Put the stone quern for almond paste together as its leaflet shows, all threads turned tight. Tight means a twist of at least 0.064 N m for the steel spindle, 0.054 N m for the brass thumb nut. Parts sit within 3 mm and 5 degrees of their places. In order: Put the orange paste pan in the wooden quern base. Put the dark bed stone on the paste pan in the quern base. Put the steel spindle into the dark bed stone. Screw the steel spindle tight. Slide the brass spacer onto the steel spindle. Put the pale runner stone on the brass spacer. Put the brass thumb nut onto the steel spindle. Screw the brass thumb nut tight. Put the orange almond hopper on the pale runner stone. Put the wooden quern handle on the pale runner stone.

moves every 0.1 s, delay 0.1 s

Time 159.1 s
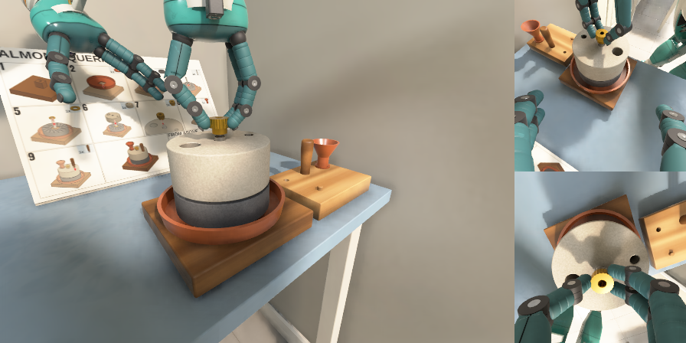C522 R485514326503600500597497526017t500483645i512517646m488518646e548449291 L445507341562574474461500408126t500576646i512426647m488425646e386488290 E508522

R501501501500537500500
R501501500499522500500
R500501500
hold
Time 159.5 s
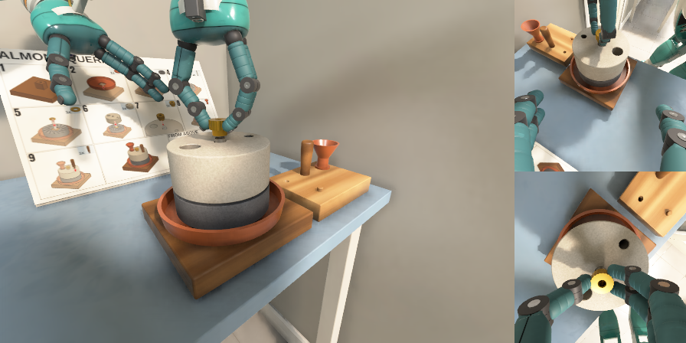C522 R485515327503600498598497480017t500482645i512517646m488518646e547448290 L445508341562574474461500408126t500576646i512426647m488425646e386488290 E508522

hold
Rt500505499i500496499m500495499
Rt500501500i500499500m500499500
Rt500499500i500502500m500502500
Rt500497500i500503500m500503500
Rt500496500i500504500m500504500
R500501500i500504500m500504500
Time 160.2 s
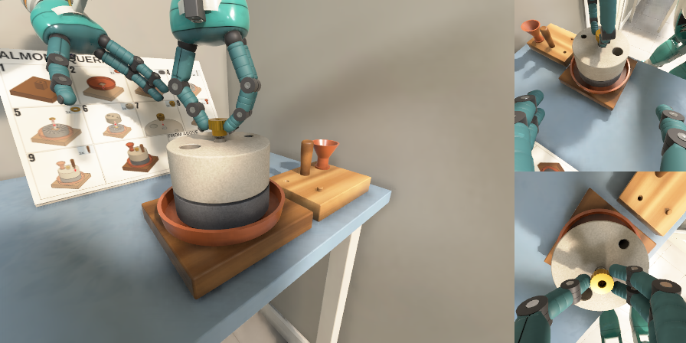C522 R485515326503600498598497480022t500480645i512519646m488520647e547448290 L445508341562574474461500408126t500576646i512426647m488425646e386488290 E508522

hold
Rt500498500i500502500
hold
Ri500501500
R500499500501492501500t500499500
R501498499502478502500
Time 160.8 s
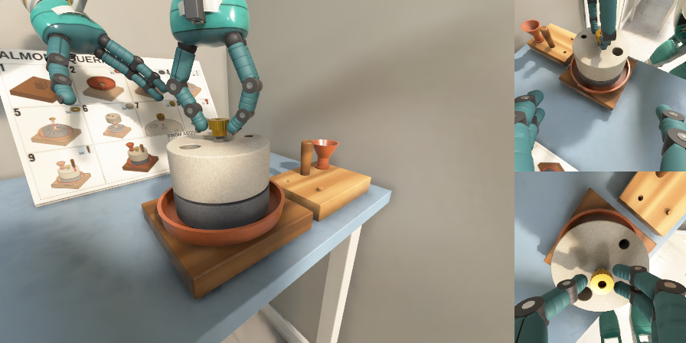C522 R485515326503600498598497481030t500476645i512523646m488523647e547448290 L445508341562574474461500408126t500576646i512426647m488425646e386488290 E508522

R502498499501464502500e509500500
R502499499500453501500
R501500500500447501500
R500501500500445500500e503506501
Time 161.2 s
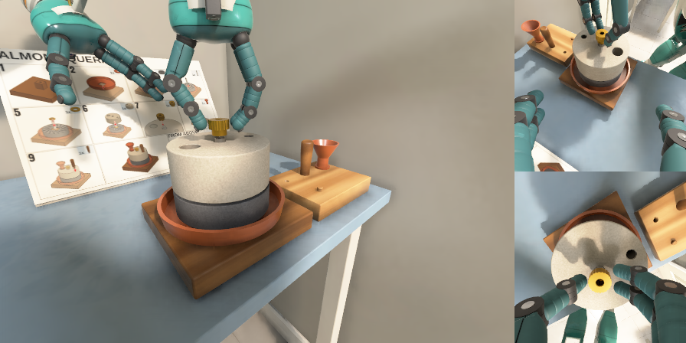C522 R486514326501600500596499529030t500476645i512523646m488523647e550449291 L445508341562574474461500408126t500576646i512426647m488425646e386488290 E508522

R501500500500445500500
R501500500500444500500
R501500500500444500500e501507502
R500500500500444500500
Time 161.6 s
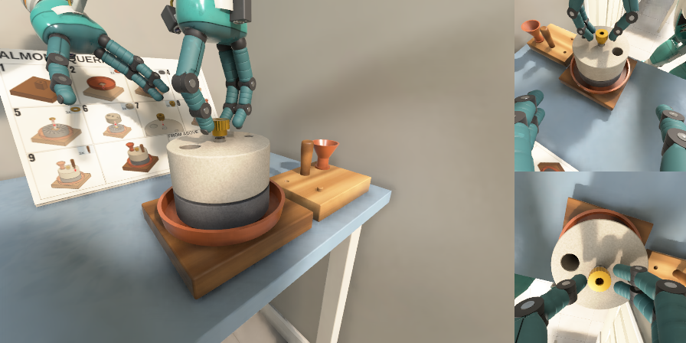C522 R486514326500600500544500590030t500476645i512523646m488523647e551452292 L445508341562574474461500408126t500576646i512426647m488425646e386488290 E508522

R500500501500445500500e499503501
R501500501500445500500
R500500500500445500500
R500500500500445500500
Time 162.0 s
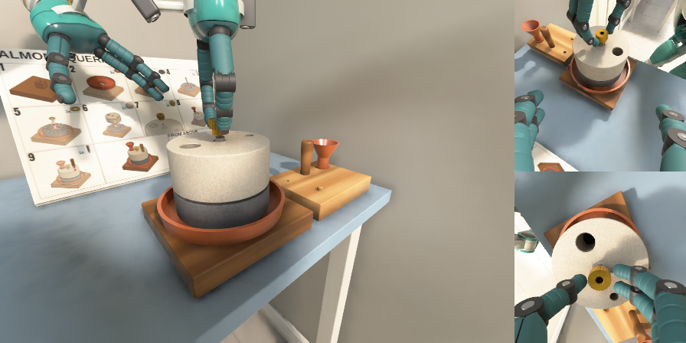C522 R486514326501600500463500593030t500476645i512523646m488523647e551454292 L445507341562574474461500408126t500576646i512426647m488425646e386488290 E508522

R500500501500444500500e500502500
R500500501500444500500
R500500501500445500500
R500501500500445500500
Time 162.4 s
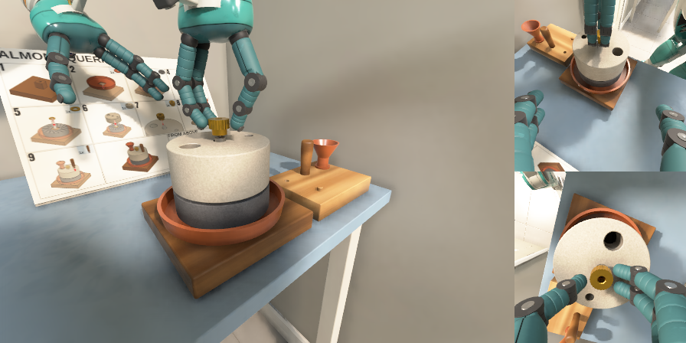C522 R486514327501600500407501536030t500476645i512523646m488523647e551456292 L445507341562574474461500408126t500576646i512426647m488425646e386488290 E508522

R499500500501444500500e500502500
R499500500501444500500
R499500501500444500500
R500501500500445500500e499503501
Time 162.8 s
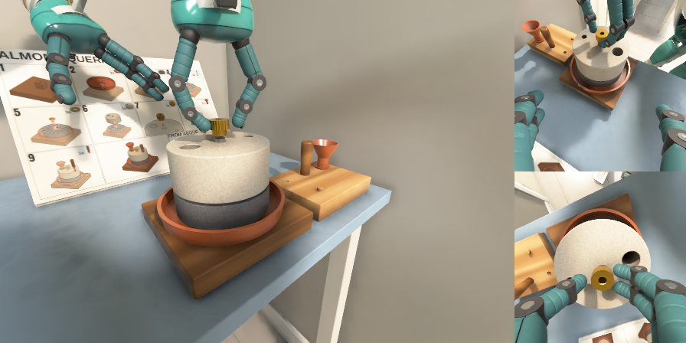C522 R486514327501600501406501465030t500476645i512523646m488523647e551458292 L445508341562574474461500408126t500576646i512426647m488425646e386488289 E508522

R500500500500445500500
R500499500500445500500
R499500500500444500500e499501500
R499500500501444500500
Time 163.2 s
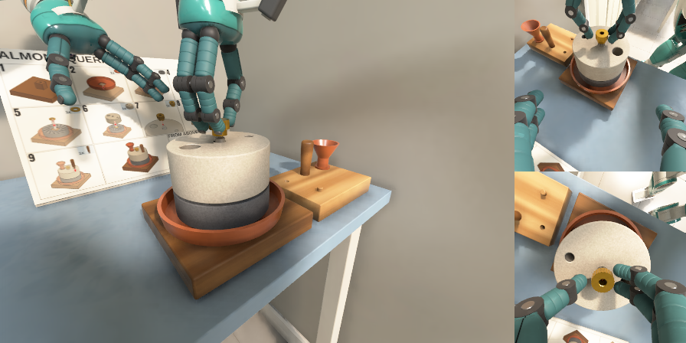C522 R486514327501600500472500404030t500476645i512523646m488523647e551459293 L445508341562574474461500408126t500576646i512426647m488425646e386488290 E508522

R499500500501444500500
R500500500500445500500
R500500500500449500500e500500500
R499500500500457500500
